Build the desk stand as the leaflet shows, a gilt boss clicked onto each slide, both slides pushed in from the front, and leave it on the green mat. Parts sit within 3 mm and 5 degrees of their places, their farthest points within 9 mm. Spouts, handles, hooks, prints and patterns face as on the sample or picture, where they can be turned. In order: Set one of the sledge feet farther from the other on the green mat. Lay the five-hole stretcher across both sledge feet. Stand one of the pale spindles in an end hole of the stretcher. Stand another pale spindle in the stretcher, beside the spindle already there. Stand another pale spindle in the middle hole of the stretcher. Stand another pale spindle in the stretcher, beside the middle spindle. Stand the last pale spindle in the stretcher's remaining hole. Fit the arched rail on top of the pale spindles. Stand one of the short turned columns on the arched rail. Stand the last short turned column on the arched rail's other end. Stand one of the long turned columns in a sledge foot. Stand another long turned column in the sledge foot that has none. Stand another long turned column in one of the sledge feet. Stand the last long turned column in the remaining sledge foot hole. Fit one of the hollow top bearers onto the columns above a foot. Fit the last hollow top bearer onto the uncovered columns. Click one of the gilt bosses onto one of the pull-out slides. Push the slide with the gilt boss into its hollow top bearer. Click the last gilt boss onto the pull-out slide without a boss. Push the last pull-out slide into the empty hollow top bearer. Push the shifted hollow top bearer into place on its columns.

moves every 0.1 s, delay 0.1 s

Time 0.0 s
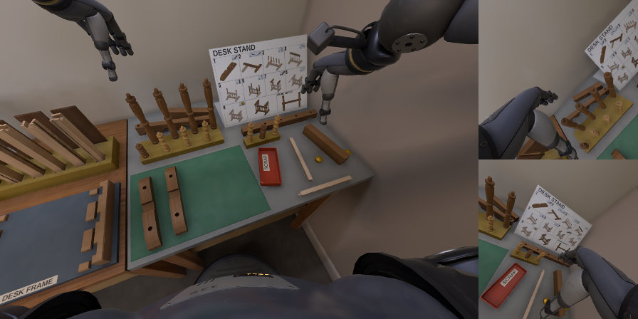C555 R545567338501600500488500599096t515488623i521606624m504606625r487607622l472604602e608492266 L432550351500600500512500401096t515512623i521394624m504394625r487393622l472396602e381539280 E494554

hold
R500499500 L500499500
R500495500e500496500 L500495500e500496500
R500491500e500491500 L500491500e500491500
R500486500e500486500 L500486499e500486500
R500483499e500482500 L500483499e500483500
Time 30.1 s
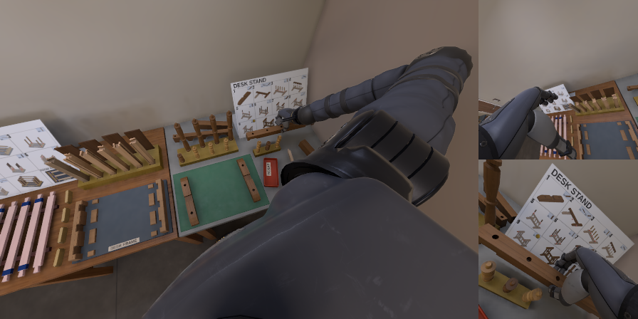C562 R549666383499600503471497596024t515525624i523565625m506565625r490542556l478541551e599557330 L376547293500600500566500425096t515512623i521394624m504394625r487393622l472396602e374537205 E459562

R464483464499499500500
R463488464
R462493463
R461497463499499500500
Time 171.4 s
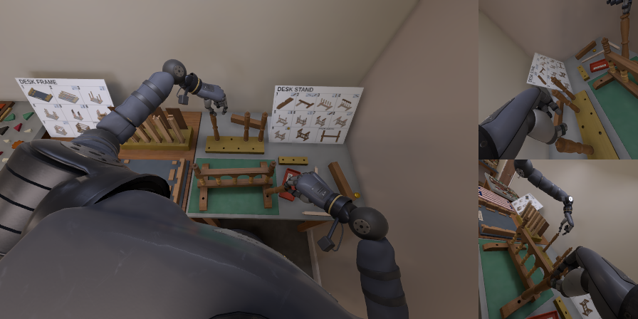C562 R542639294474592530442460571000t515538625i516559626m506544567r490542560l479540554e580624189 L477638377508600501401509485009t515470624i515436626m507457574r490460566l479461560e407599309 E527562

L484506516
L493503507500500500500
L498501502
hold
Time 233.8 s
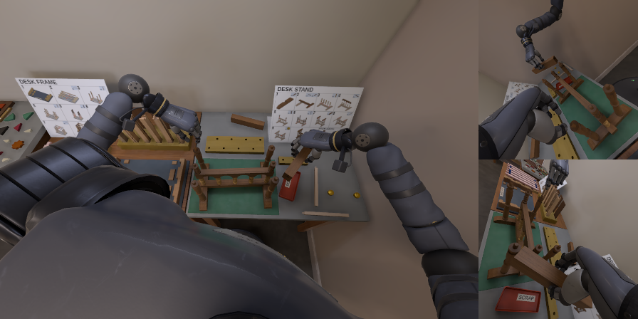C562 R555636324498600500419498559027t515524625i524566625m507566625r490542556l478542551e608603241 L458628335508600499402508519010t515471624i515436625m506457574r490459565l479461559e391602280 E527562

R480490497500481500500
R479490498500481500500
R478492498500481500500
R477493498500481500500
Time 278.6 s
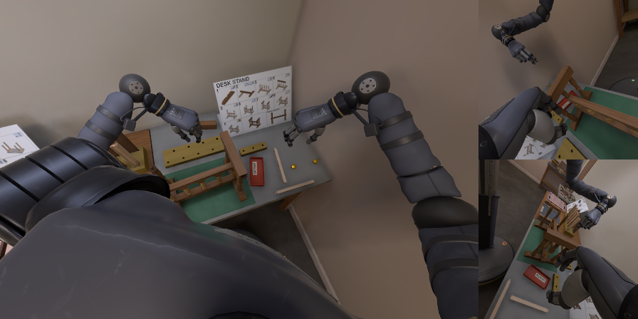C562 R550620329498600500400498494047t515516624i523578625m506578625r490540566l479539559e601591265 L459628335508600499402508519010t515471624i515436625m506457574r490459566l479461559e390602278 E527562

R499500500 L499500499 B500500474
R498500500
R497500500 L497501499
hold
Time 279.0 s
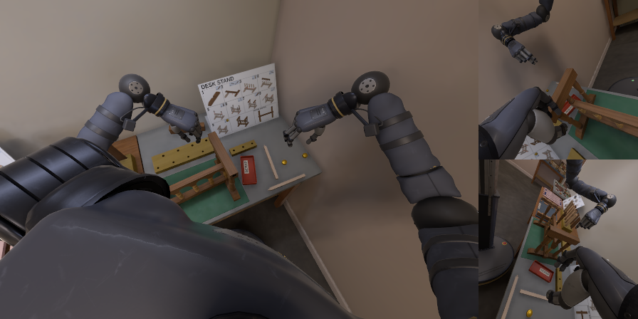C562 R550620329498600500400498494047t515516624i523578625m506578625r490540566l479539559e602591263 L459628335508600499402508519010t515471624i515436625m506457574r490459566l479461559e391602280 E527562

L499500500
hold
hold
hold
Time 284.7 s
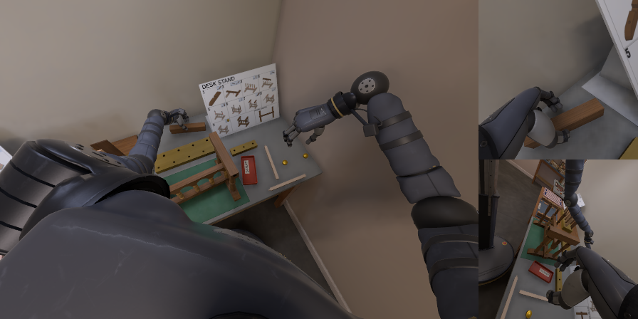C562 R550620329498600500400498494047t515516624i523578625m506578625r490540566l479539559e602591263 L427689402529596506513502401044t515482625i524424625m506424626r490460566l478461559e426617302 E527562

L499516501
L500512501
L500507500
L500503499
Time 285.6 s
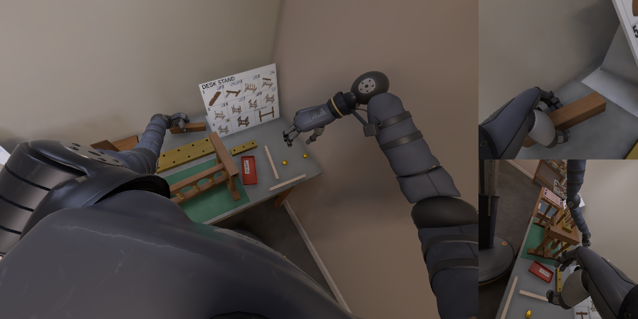C562 R550620329498600500400498494047t515516624i523578625m506578625r490540566l479539559e602591263 L427695402529596506513502401042t515482625i524425625m506425626r490460566l478461559e428615305 E527562

Lt500494500i500504500m500506500
Lt500495500i500504500m500505500
Lt500500499i500504500m500506499
Li500504500m500501499
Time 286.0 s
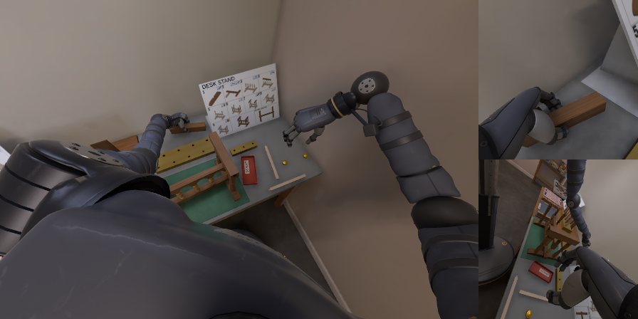C562 R550620329498600500400498494047t515516624i523578625m506578625r490540566l479539559e602591263 L427695402529596506513502401029t515475625i524431625m506431626r490460566l478461559e428615305 E527562

Lt500495499i500501500m500502499
Lt500489498m500502499r500500499l501500499
Lt501485497i500502499m500504499r500500497l501500497
Lt501488498i499504499m500505499
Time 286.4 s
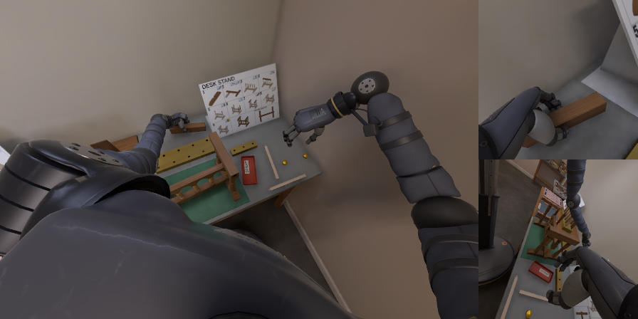C562 R550620329498600500400498494047t515516624i523578625m506578625r490540566l479539559e602591263 L427695402529596506513502401028t515475624i524432625m506432625r490460566l479461559e428615305 E527562

Lm500506498r500500497l501500497
Li499505499m500507498r500500497l501500497
Lr500500497
hold
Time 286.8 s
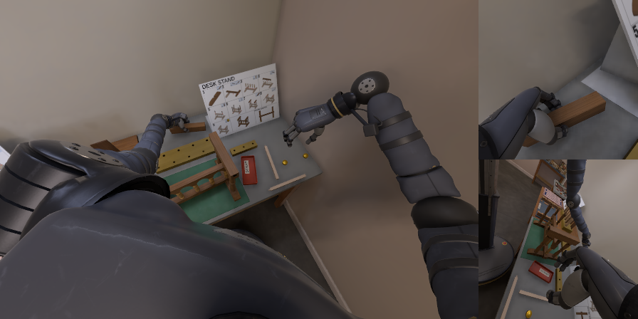C562 R550620329498600500400498494047t515516624i523578625m506578625r490540566l479539559e602591263 L427695402529596506513502401027t515474625i523432625m506432625r490460562l479461555e428615305 E527562

L500499500r500500497l500500498
L500496500
L500492499
L497483494500503500500r499499498l500499499
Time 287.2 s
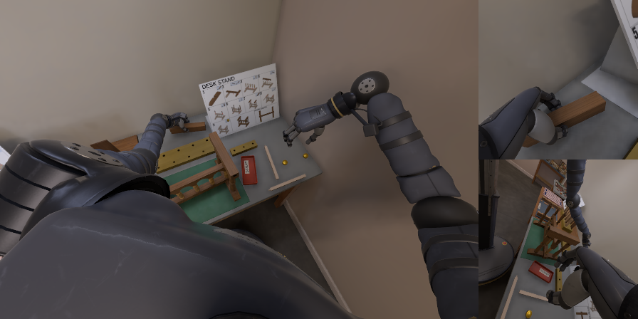C562 R550620329498600500400498494047t515516624i523578625m506578625r490540566l479539559e602591263 L427694402529596506513502401027t515474625i523432625m507432626r491460558l479461553e428615305 E527562

L493473487500508500500
L489464478501512499500
L488460471501515499500
L489460465501517499500r500498499l500499499
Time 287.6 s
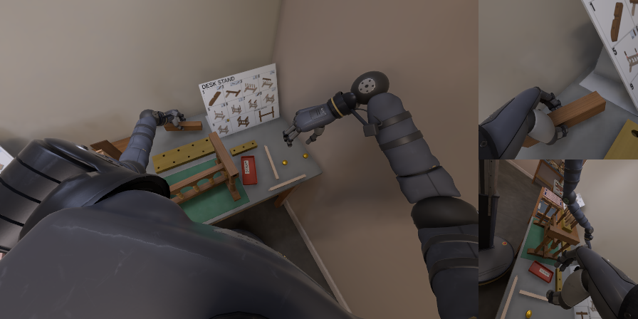C562 R550620329498600500400498494047t515516624i523578625m506578625r490540566l479539559e602591263 L424682395529596503501503400027t515474625i523432625m507432626r490459557l479460552e420617296 E527562

L491460463500518499500e471495468
L494463460500517500500e474494468
L495464459500516500500
L497466457500516499500
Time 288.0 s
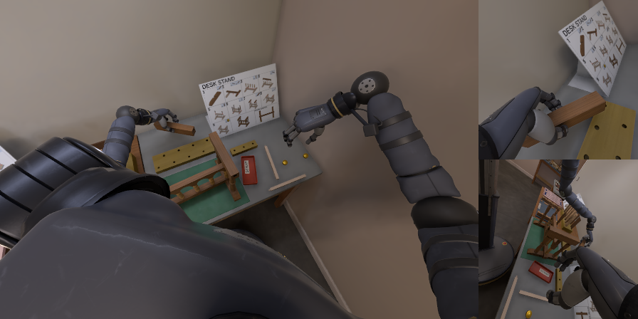C562 R550620329498600500400498494047t515516624i523578625m506578625r490540566l479539559e602591263 L420665377528596496474503404027t515474625i523432625m507432626r490458556l478459551e405615278 E527562

L498467456500516499500
L499470454500515499500
L500471453500515499500
L501472453500514500500
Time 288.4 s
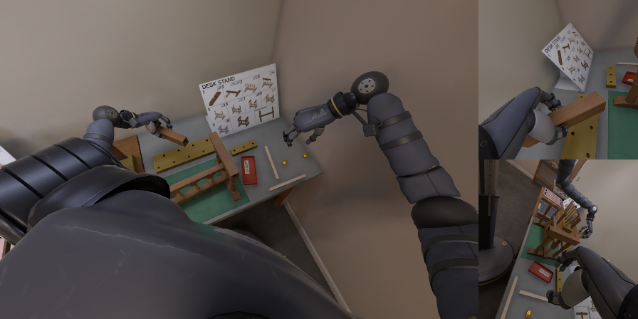C562 R550620329498600500400498494047t515516624i523578625m506578625r490540566l479539559e602591263 L420653360528596491456504410027t515474625i523432625m507432626r490458556l478459551e399611267 E527562

L502473453499514500500
L503475451499514499500
L503477450500513499500
L503478450500513500500
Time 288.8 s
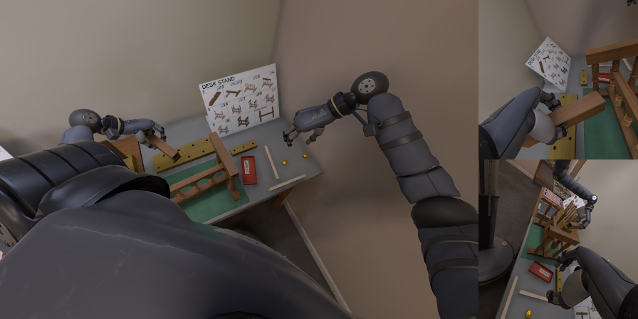C562 R550620329498600500400498494047t515516624i523578625m506578625r490540566l479539559e602591263 L421642340525596485439504421027t515474625i523432625m507432626r490458556l478459551e394607253 E527562

L504479450499513500500
L504481449499513500500
L503483448499513500500
L501486448499513500500e507489464
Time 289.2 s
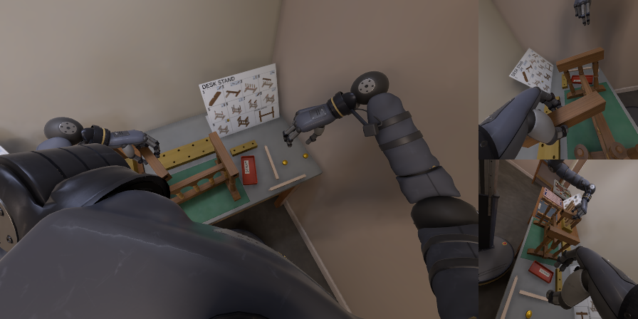C562 R550620329498600500400498494047t515516624i523578625m506578625r490540566l479539559e602591263 L422634318521596481425503434027t515474625i523432625m507432626r490458556l478459551e394601238 E527562

L500489449498512500500e517499468
L499495455498510500500e518501472
L499500465498508499500
L498503479499505499500
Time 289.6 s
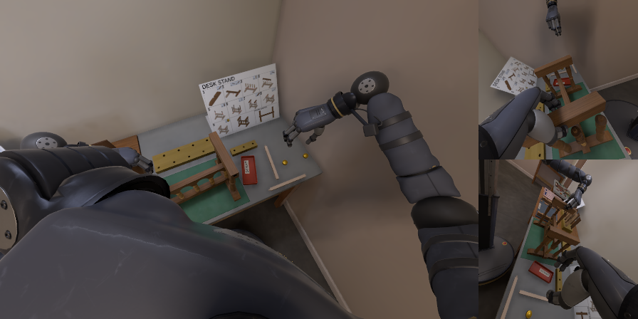C562 R550620329498600500400498494047t515516624i523578625m506578625r490540566l479539559e602591264 L422630298516596477415502447027t515474625i523432625m507432626r490458556l478459551e399599224 E527562

L498503491499503500500
L499502498
hold
hold
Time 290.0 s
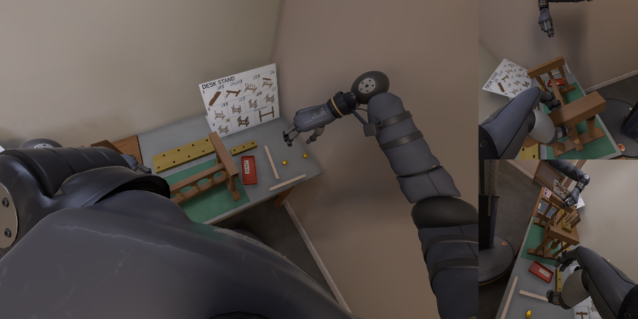C562 R550620329498600500400498494047t515516624i523578625m506578625r490540566l479539559e602591263 L422632294516596475413501450027t515474625i523432625m507432626r490458556l478459551e401598220 E527562

hold
L500500499
L500501500
L499502501
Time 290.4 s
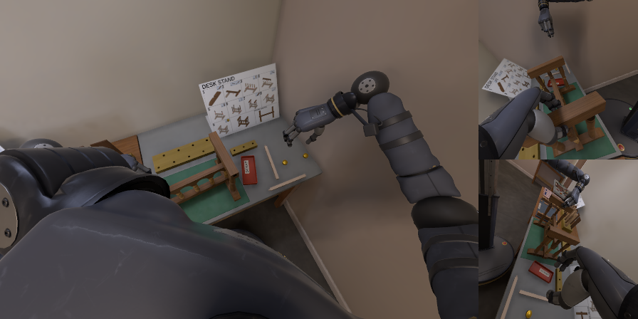C562 R550620329498600500400498494047t515516624i523578625m506578625r490540566l479539559e602591263 L422632294516596475413501450027t515474625i523432625m507432626r490458556l478459551e401598220 E527562

L499503501
L499504500
L499505500
L500504500
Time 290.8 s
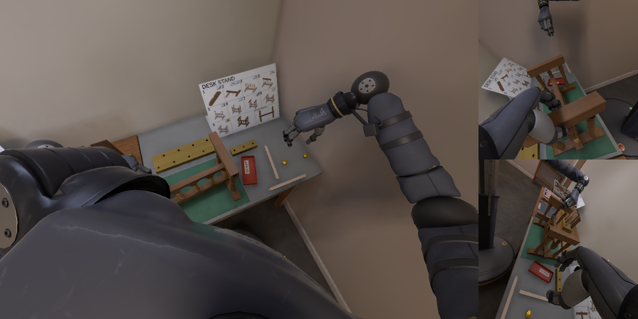C562 R550620329498600500400498494047t515516624i523578625m506578625r490540566l479539559e602591263 L421633294516595475413501450027t515474625i523432625m507432626r490458556l478459551e401598220 E527562

L500503500
hold
L500501500
hold
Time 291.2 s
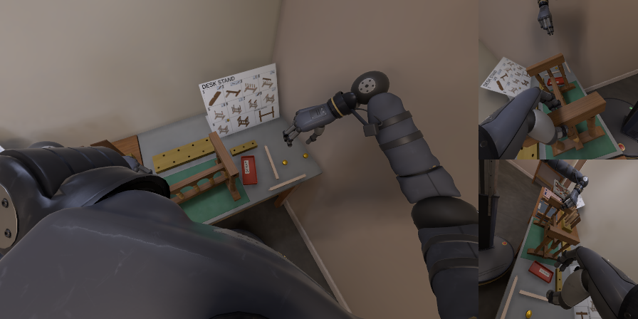C562 R550620329498600500400498494047t515516624i523578625m506578625r490540566l479539559e602591263 L421635294516595475413501450027t515474625i523432625m507432626r490458556l478459551e401598220 E527562

hold
hold
L500499500501501500500
L499499500
L498499500500501500500
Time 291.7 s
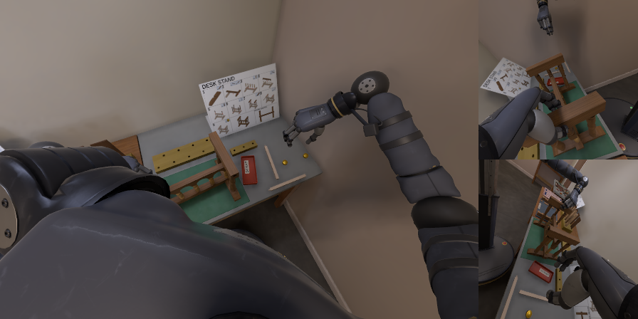C562 R550620329498600500400498494047t515516624i523578625m506578625r490540566l479539559e602591263 L421635294516596476413502451027t515474625i523432625m507432626r490458556l478459551e402598220 E527562

L498500500499502500500
L498501500500502500500
L498502500
L498503500500501500500
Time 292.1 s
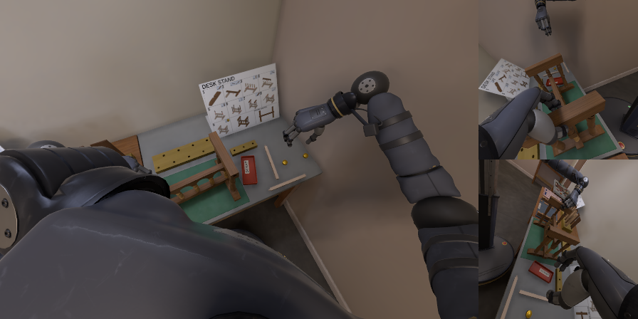C562 R550620329498600500400498494047t515516624i523578625m506578625r490540566l479539559e602591263 L420635294515596475412502453027t516474625i523432625m507432626r490458556l478459551e401598221 E527562

L499504500
hold
L500501500
hold
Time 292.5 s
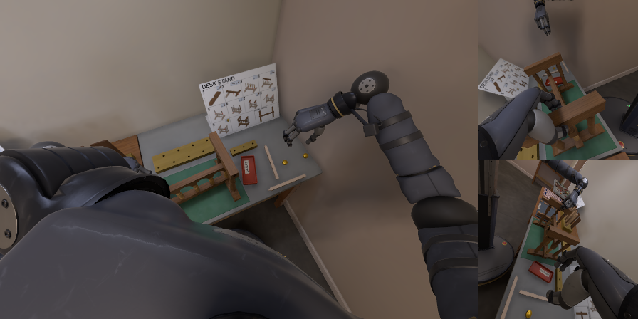C562 R550620329498600500400498494047t515516624i523578625m506578625r490540566l479539559e602591263 L420637294515596475411502454027t516474625i523432625m507432626r490458556l478459551e401598221 E527562

L500500500
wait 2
L500501500t501479493i500509497m499510496r500500501l500500501
L500503500t503466486i499516495m499517493
L500506499t504458481i498520493m499521491
L500508499t504459481r500499499
L499509499i497521493m499521491l500499499
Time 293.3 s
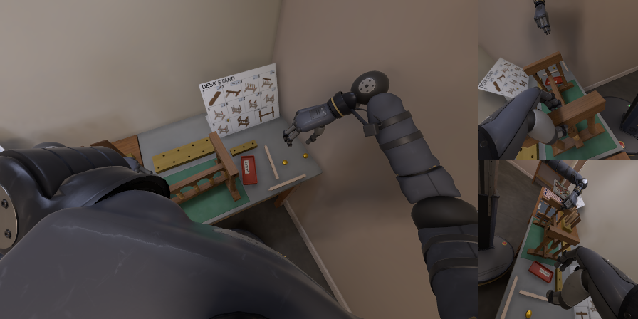C562 R550620329498600500400498494047t515516624i523578625m506578625r490540566l479539559e602591263 L420638294515596475411502454025t516472624i524433625m506433625r490458557l478459552e401599221 E527562

L499510499
L499511500t504459480i496520493
L498511500
hold
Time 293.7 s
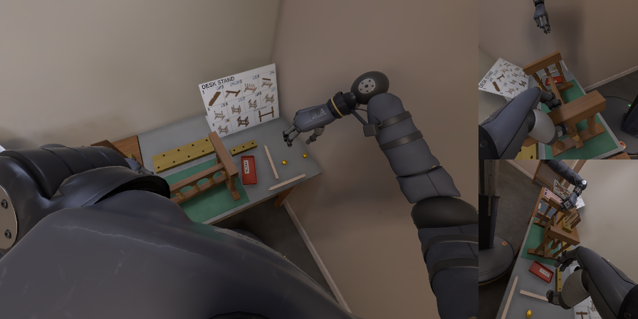C562 R549620329498600500400498494047t515516624i523578625m506578625r490540566l479539559e601591264 L420639295515596475411502454024t516472624i524432625m507433625r490457556l478458551e400599222 E527562

hold
R495500496 L498509500
R492500489 L498506500
R487500479 L499503500
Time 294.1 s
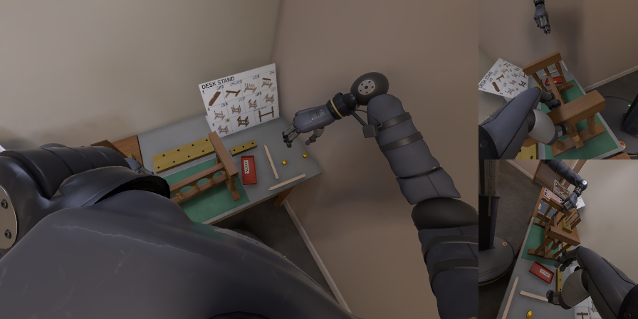C562 R549620327498600500400498494047t515516624i523578625m506578625r490540566l479539559e602591263 L420639295515596475411502454024t516472624i523432625m507432625r490457556l478458551e400599222 E527562

R483499472 L499500500t503468487i498516496m499516494
R485499475 L499499500t501488497i500505499m500506498
R490500483 L499498500t500501500i500499500m500499500
R496500491 L500499500t500502500i500498500m500498500
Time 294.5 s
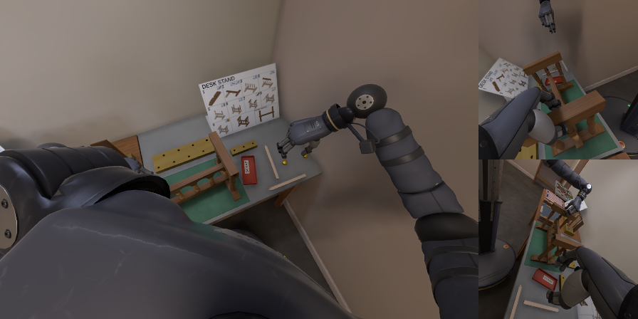C562 R544620317498600500400498494047t515516624i523578625m506578625r490540566l479539559e605595257 L420638295515596475411502454026t516473624i524431625m507432626r490457556l478458551e401599222 E527562

L500499500t500503500i500497500m500498500
L500497500t500503500i500497500m500497500
L500494500t500511500i500491500m500491500r500502503l501502502
L500489500t499509500i500494500m499493500r500501503l500501503
